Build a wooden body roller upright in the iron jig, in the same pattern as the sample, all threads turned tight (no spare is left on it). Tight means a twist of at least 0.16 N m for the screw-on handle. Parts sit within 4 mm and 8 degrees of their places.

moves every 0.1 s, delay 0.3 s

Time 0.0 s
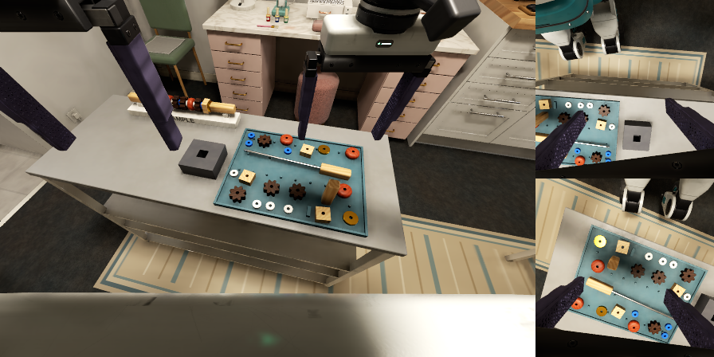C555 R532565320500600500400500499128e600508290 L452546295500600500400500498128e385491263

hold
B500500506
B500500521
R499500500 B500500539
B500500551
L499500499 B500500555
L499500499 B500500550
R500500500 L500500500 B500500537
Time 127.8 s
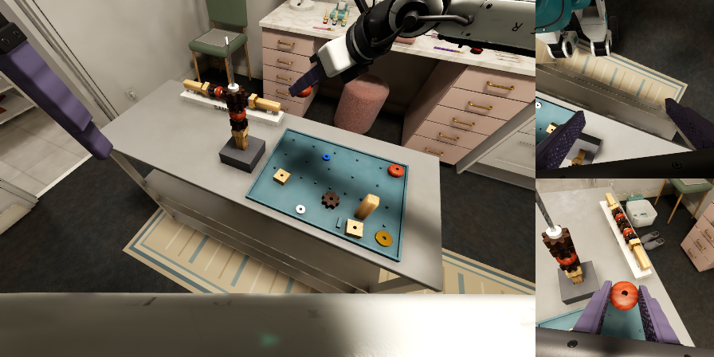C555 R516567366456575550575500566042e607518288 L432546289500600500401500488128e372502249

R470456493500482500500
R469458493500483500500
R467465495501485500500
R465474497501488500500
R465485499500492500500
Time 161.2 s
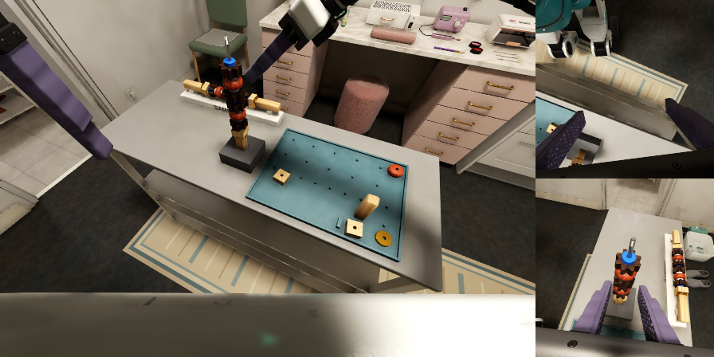C555 R493559354438574525537499593042e598516294 L432546289500600500401500488128e372502249

R513554486500506500500
R513553486500506500500e510515495
R513552486499506500500e508516496
R512551485500506500500e506520497
R512550486500506499500e507527496 Le501499500
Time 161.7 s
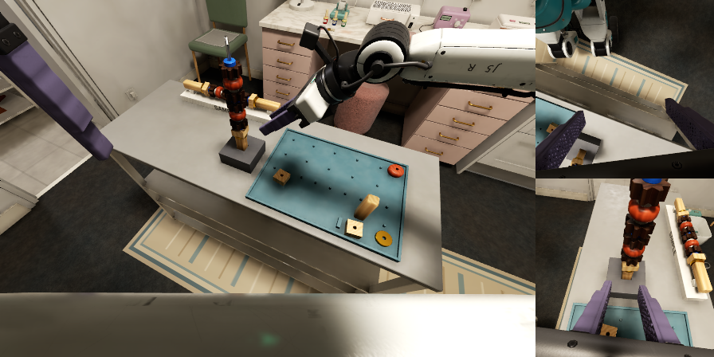C555 R499585347441574532547500588042e605524291 L432546289500600500401500488128e372502249

R510541489500504499500e505526496
R508530493500503500500
R504516496500502500500
hold
hold
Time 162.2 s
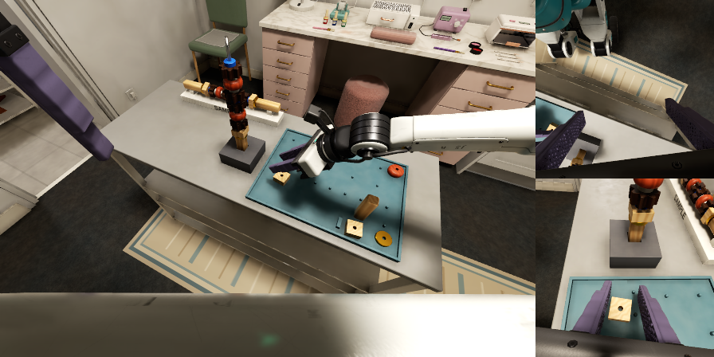C555 R505612340444574537555500583042e609535289 L432546289500600500401500488128e372502249

hold
R502505500
R502511499
R502514499
R500514500
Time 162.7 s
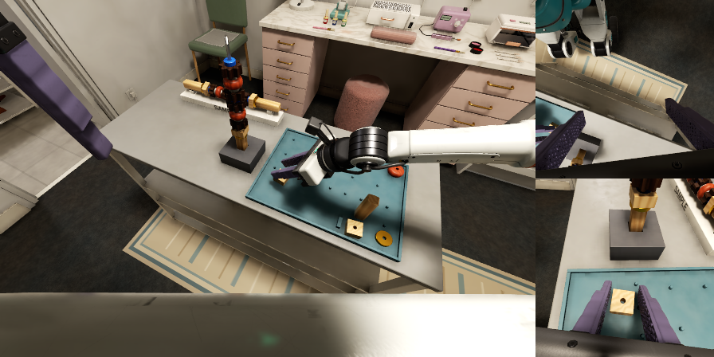C555 R506616339445574538557500582042e609539288 L432546289500600500401500488128e372502249

R500509500
hold
hold
R500500500500500500460
R500500500500500500460
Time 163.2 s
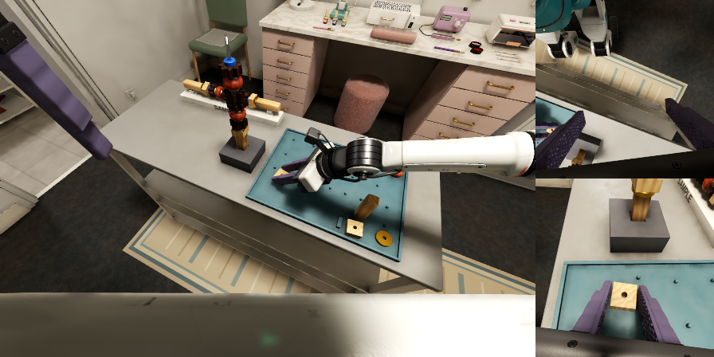C555 R507622339445574538557500582042e609543288 L432546289500600500401500488128e372502249

R500500500500500500460
R500500500500500500462
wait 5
R500488500
R500474500e503480500
R497461503500499500500
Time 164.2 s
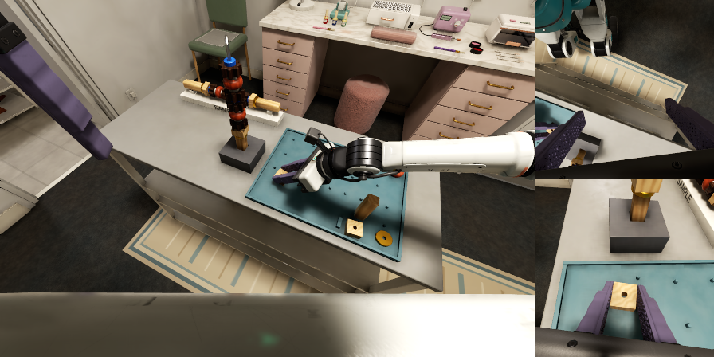C555 R507622339445574538557500582037e609543288 L432546289500600500401500488128e372502249

R494454506500497500500
R492451507500496500500
R490451508500496500500
R489451510500495500500e492471503
R489450510500495500500
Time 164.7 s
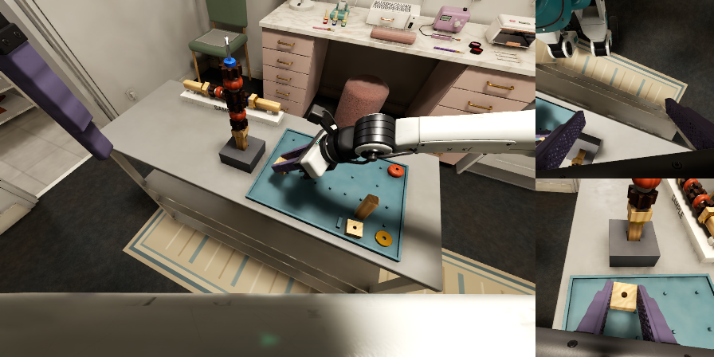C555 R506607340444574537555500583037e610533288 L432546289500600500401500488128e372502249

R490450510500495500500
R489451509500495500500
R489451510500496500500
R489451510500496500500
R489451510500496500500
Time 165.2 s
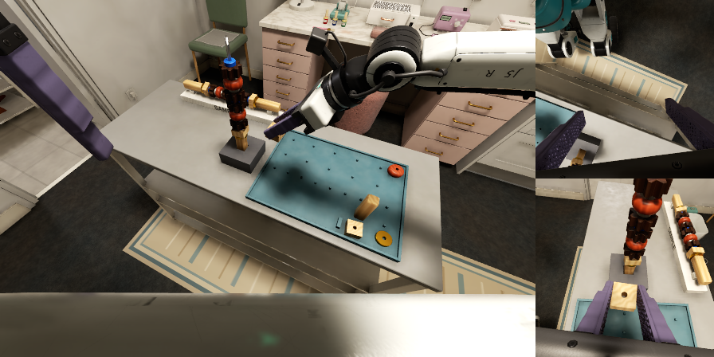C555 R500580345441574532548500588037e606519289 L432546289500600500401500488128e372502249

R489451510500495500500
R490451510500495500500
R489452510500496501500e479482505
R485457512500496501500
R480465514501497500500
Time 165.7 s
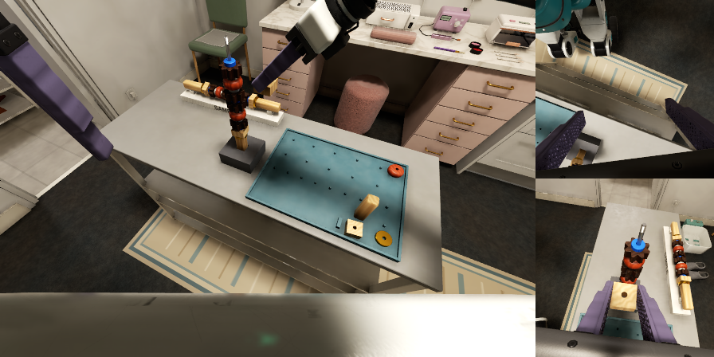C555 R494553350439575527540500592037e599511292 L432546289500600500401500488128e372502249

R475480516501498500500
R473492517
R476501516500500500500
R480504513
R488504507
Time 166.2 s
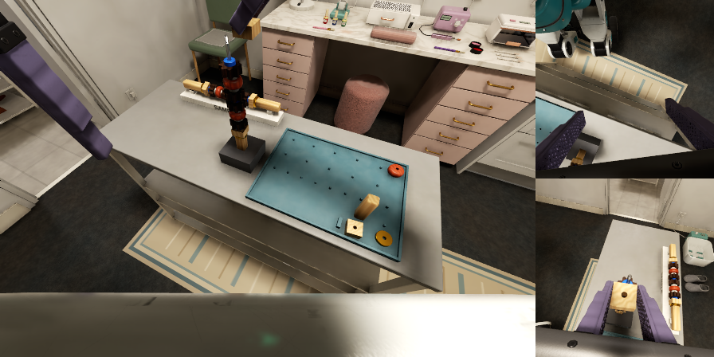C555 R485532356437574522533500594037e583504296 L432546289500600500401500488128e373502249

hold
hold
hold
R500501500
hold
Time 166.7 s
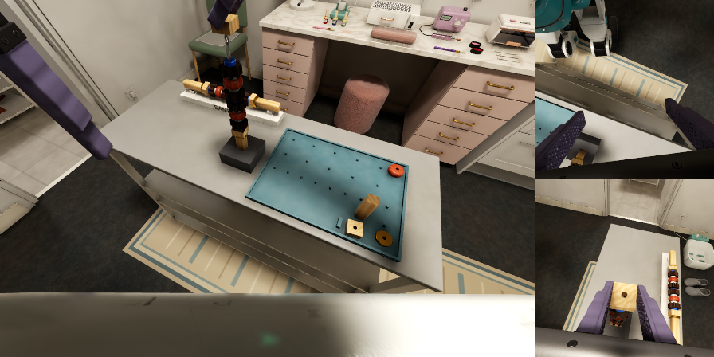C555 R476533361437575522533500594037e573504299 L432546289500600500401500488128e373502249

R499503500
R499504501
R499505501
R499504501
R499505500
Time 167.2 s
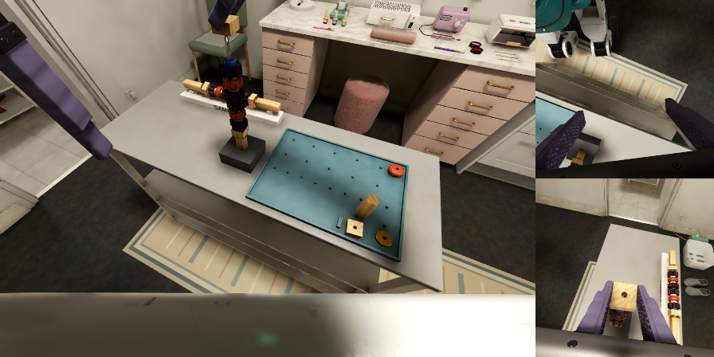C555 R476534361437574522533500594037e573504299 L432546289500600500401500488128e372502249

R500505500
hold
hold
hold
R500508500
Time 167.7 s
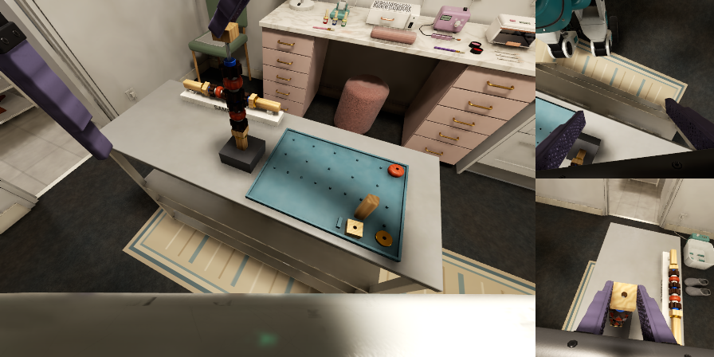C555 R476537362437575522533500594037e573506300 L432546289500600500401500488128e372502249

R500516500
R500519500
R501522499
R499522501
R500509501500500500510
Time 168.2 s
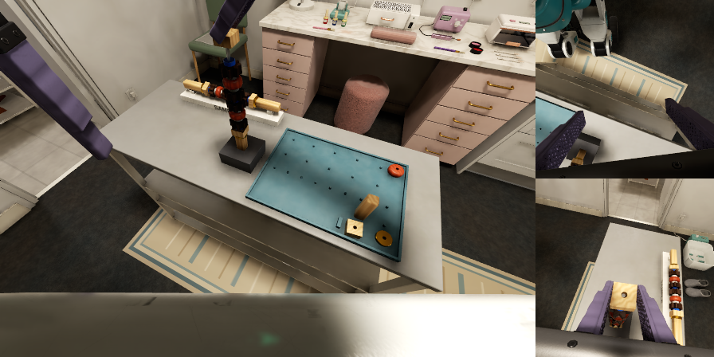C555 R475539362436573523533500594037e575507300 L432546289500600500401500488128e372502249

R500504499
hold
hold
hold
hold
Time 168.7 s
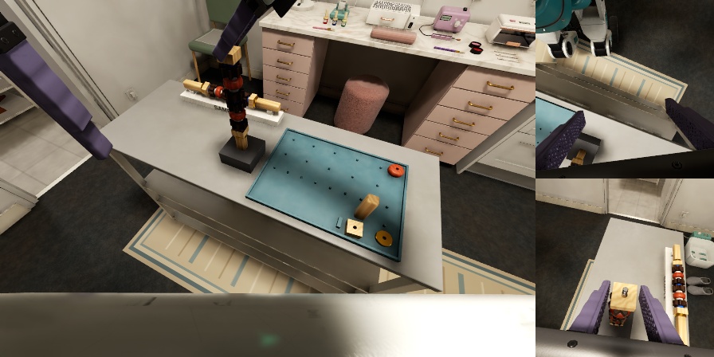C555 R476546362437574522533500594047e576510301 L432546289500600500401500488128e372502249

R513498495
R527498490
R537499486500499500500
R539503482500497500500e539502485
R540511475500494500500
R539520469499491500500
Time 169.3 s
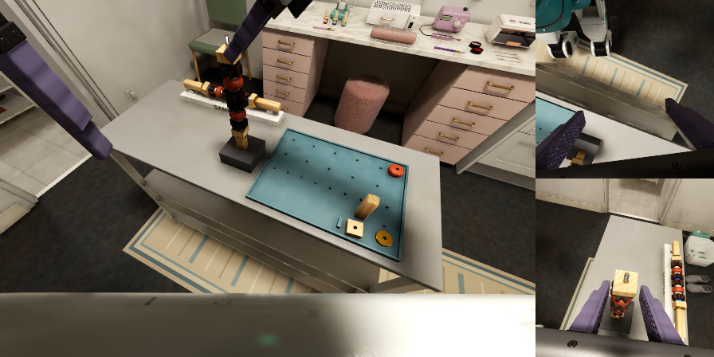C555 R483546359437574522533500594047e582510299 L432546289500600500401500488128e372502249

R539524467499489500500
R538525467499488500500
R538525466499488499500
R539526466499488499500
R539526466499488500500
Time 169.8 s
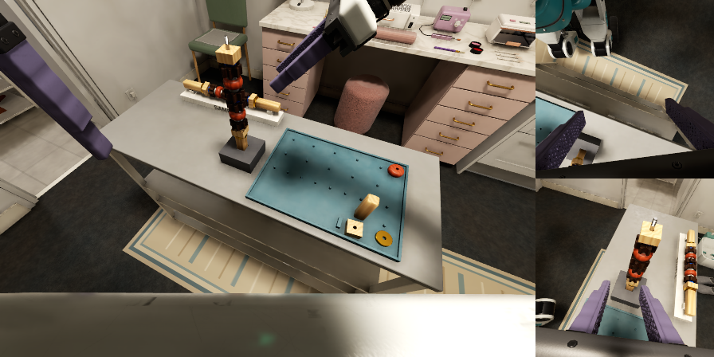C555 R505554344434574514520499598047e605516290 L432546289500600500401500488128e372502249

R538525466499488500500
R538525466499488500500e523512470
R539525467499488500500
R539525467500488499500
R539526466500488499500
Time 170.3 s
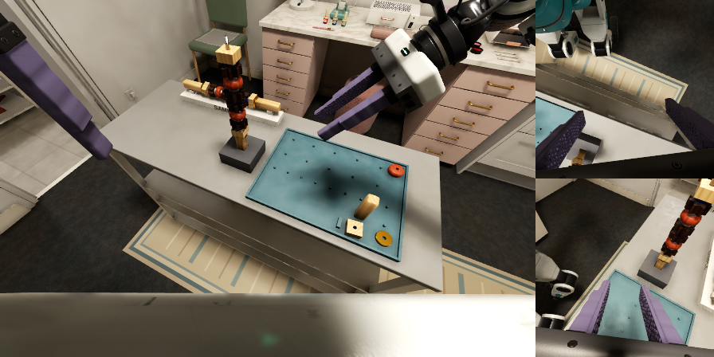C555 R526568327433574500499499600047e622527275 L432546289500600500401500488128e372502249

R539525466499488500500
R539525467499488500500
R539526467499488499500
R538527468499489499500
R535532471500490499500
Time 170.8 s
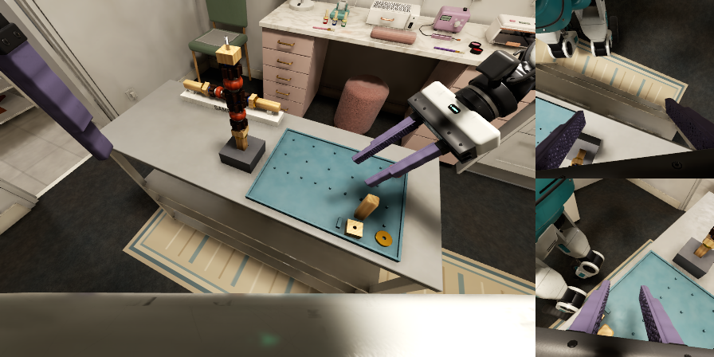C555 R548581309434574485477499597047e632533257 L432546289500600500401500488128e372502249

R531539474500491499500
R524545480499493499500
R517547487499495499500
R509540493500497500500
R504530497
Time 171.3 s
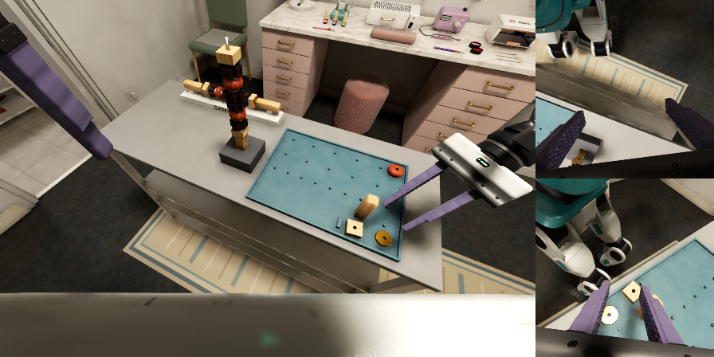C555 R568602293439574473459500591047e637536243 L432546289500600500401500488128e372502249

R501517499
hold
hold
hold
hold
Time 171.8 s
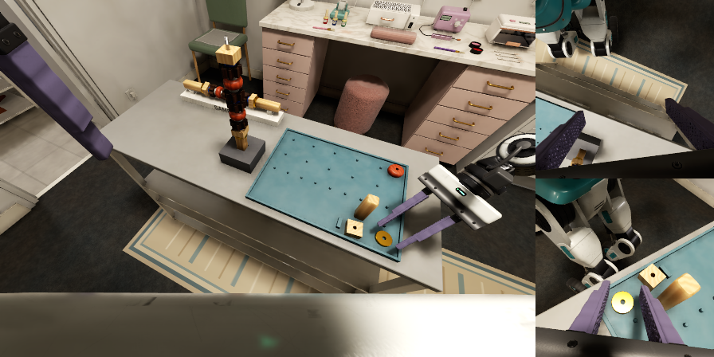C555 R570616290439574471457500590047e636538245 L432546289500600500401500488128e372502249

hold
R500504501
R500508502
R500511501
R500513501
R500514500e499500506
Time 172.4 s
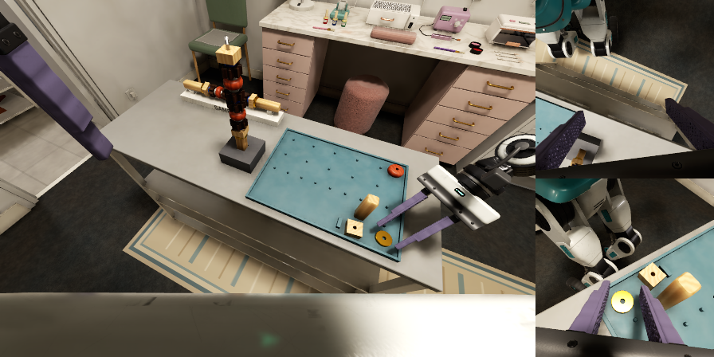C555 R570617291439574471457500590047e636539245 L432546289500600500401500488128e372502249

R501512500
R500507501
hold
hold
R500500500500500499460
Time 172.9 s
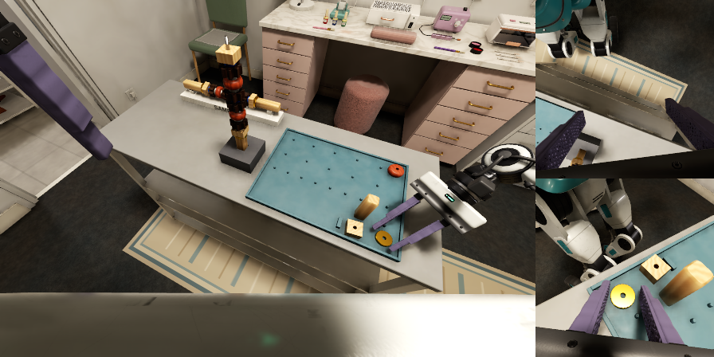C555 R570623291439574471457500590047e635539248 L432546289500600500401500488128e372502249

R500500500500500500460
R500499500500500500460
hold
R500500500500500500490
R500500500500500500490
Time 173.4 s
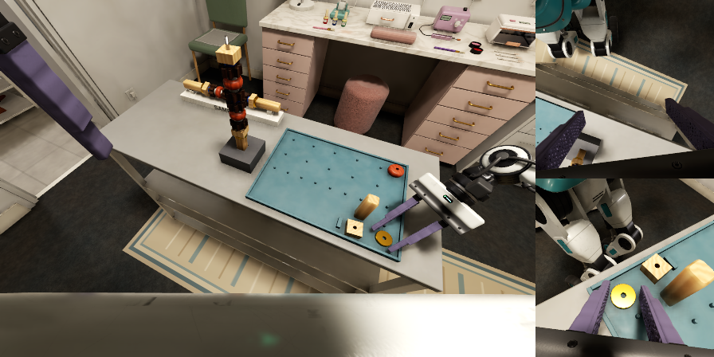C555 R570623291440574471457500590039e635540248 L432546289500600500401500488128e372502249

R500500500500500500490
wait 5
R500485500
R499469501
R494457504500501500500
R488451509500503501500
R479452517500506501500
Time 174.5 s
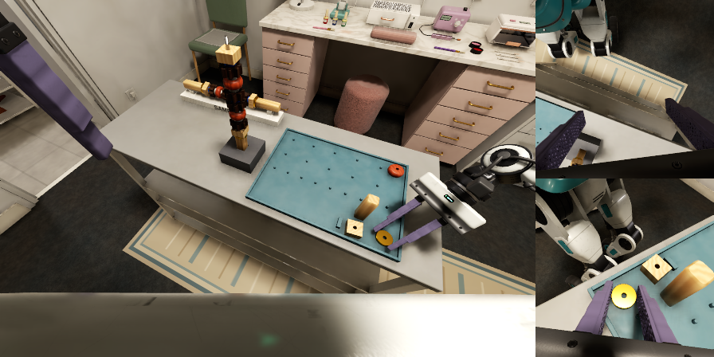C555 R570621291440574471457500590038e635539247 L432546289500600500401500488128e372502249

R471458523499508500500
R466463527499509500500
R464465528500510501500
R463466529501511501500
R463466529501511501500e491490526 Le500500500
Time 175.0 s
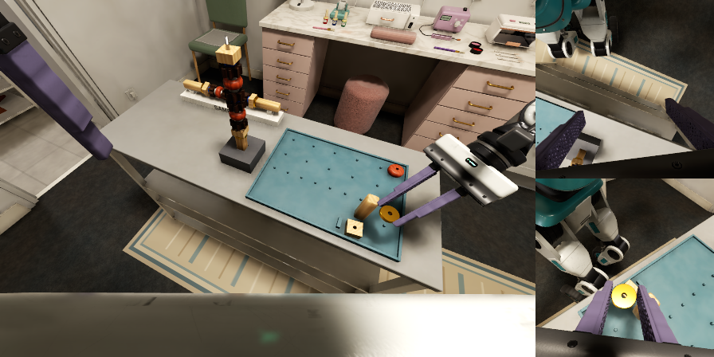C555 R562597298438575476464500593038e636536247 L432546289500600500401500488128e372502249

R463466530500510501500
R464466530500510500500
R464466529500511500500
R464466529501511501500
R464466530501511501500
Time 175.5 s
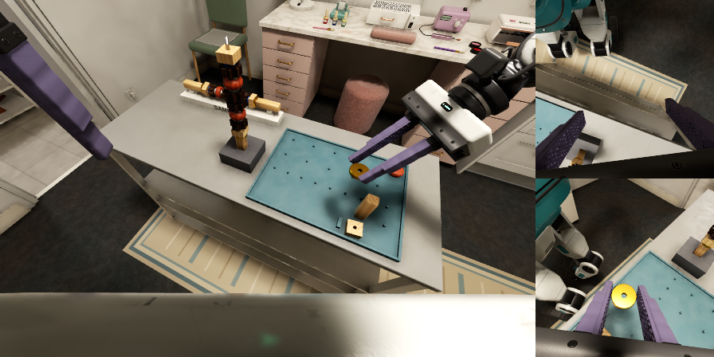C555 R539577315434574489484501599038e629530265 L432546289500600500401500488128e372502249

R464466530501510500500
R464466529501510500500e475479527
R464466529500511501500e473475524
R464466529500511501500e471475522
R465466529501510500500
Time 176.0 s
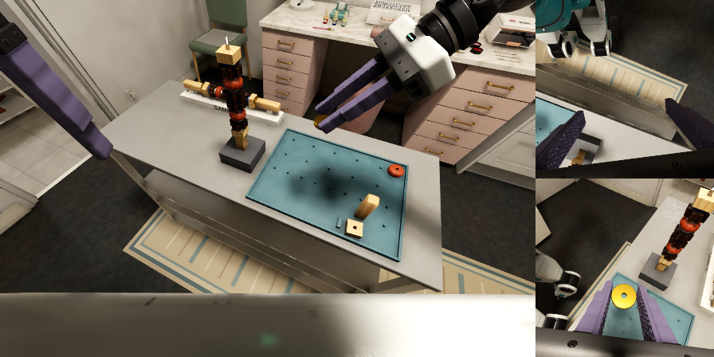C555 R521560329434575501502500600038e620524277 L432546289500600500401500488128e372502249

R465466530501510500500
R464467530501511501500
R464473528501510501500
R464481526501507500500
R466491524501505500500
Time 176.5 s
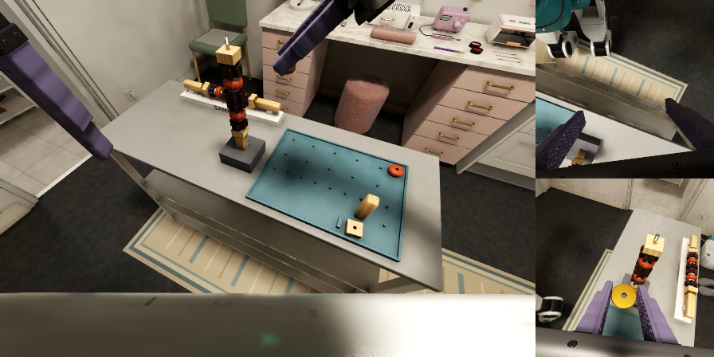C555 R502542344435575513521501598038e602511290 L432546289500600500401500488128e372502249

R469498521
R474504518501502501500
R478507514
R487505508
hold
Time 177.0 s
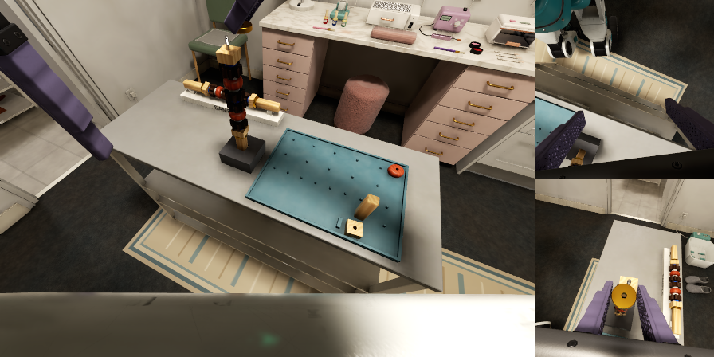C555 R482533357437575521532500595038e581504297 L432546289500600500401500488128e373502249

hold
hold
R500501500
R499502500
R499503500
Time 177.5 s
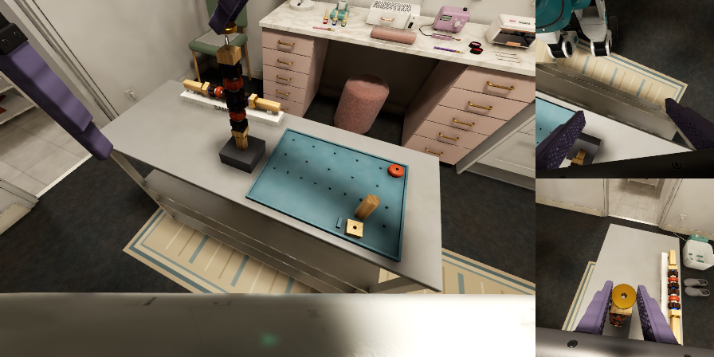C555 R476535361437574523533500594038e574505299 L432546289500600500401500488128e372502249

R499504500
R499504500
R499504500
R500504500
R500504501
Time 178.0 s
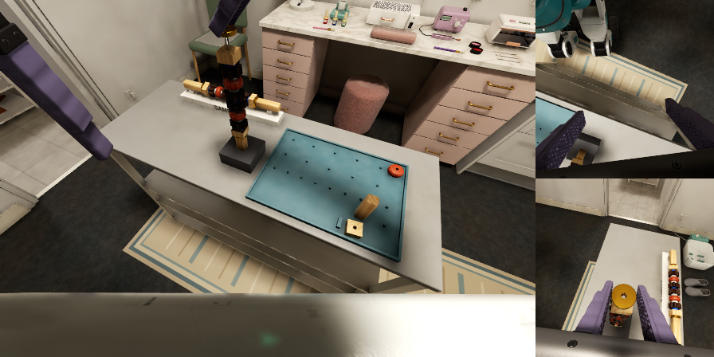C555 R476536361437574522533500594038e574506299 L432546289500600500401500488128e372502249

hold
R500501500
hold
hold
R500506500
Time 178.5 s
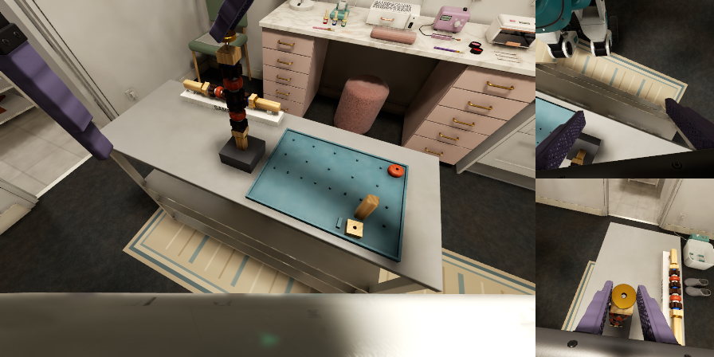C555 R476538361437574522533500594038e574507300 L432546289500600500401500488128e372502249

R500511500
R500511500
R500508500500500500510
hold
hold
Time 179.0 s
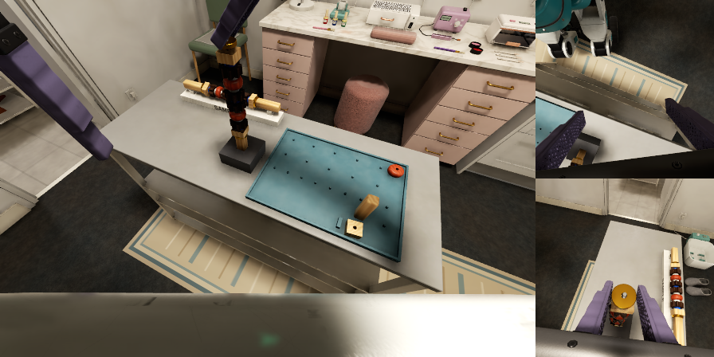C555 R476541361437574522533500594038e575508300 L432546289500600500401500488128e372502249

hold
hold
R500501500
hold
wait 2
R513499495
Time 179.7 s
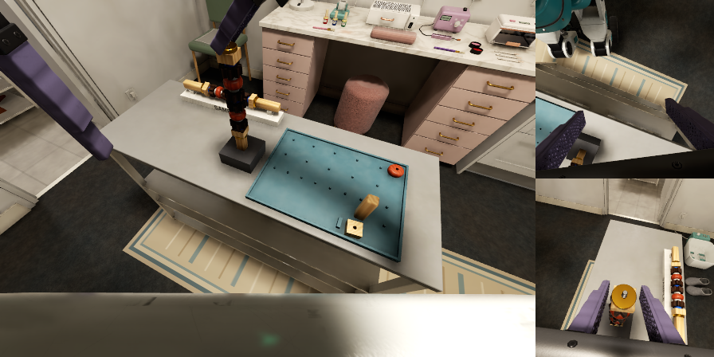C555 R476543361437574522533500594048e576509300 L432546289500600500401500488128e372502249

R526498490
R536499486500498499500
R539504482499495498500e533501488
R538515477498488494500
R538525472497481491500
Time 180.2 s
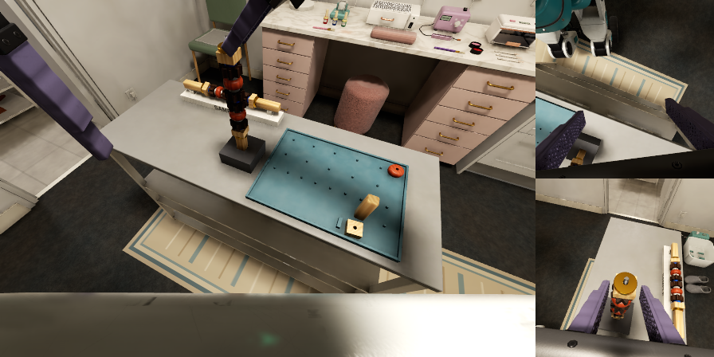C555 R485543358437574522532499595048e585509298 L432546289500600500401500488128e372502249

R537531470497477489500
R537533470498477488500
R537533470500477488500
R537532471500476488500
R538532472501476488500
